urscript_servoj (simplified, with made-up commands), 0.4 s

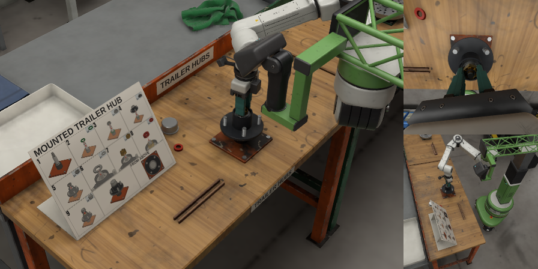R joints 59 104 -103 117 -83 72 40, 706 -18 142, 0 0 -100, 25 -97 0, 29. Torso joints 442. Base. Camera -146 1054 1280, 51 -53 -68, -72 -69 0
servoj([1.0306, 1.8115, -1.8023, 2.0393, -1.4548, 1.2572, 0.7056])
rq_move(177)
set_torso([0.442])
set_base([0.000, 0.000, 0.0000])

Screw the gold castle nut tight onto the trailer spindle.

servoj([1.0163, 1.8581, -1.8419, 2.0406, -1.4264, 1.2059, 1.6055])
rq_move(193)
